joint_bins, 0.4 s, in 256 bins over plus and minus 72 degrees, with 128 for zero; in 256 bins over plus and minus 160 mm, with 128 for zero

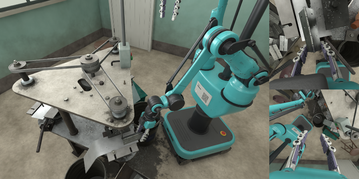R joints -19 9 58 0 90 -17, 443 -34 1242, 0 0 -100, 59 -81 0, 48. L joints 1 52 154 -2 74 6, 625 194 653, 27 3 -96, 12 -99 0, 46. Torso joints 32. Camera 774 646 1458, -18 -71 -68, -97 24 0

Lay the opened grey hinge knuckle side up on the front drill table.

128 128 128 128 128 128 105 128 129 127 128 128 128 175 128
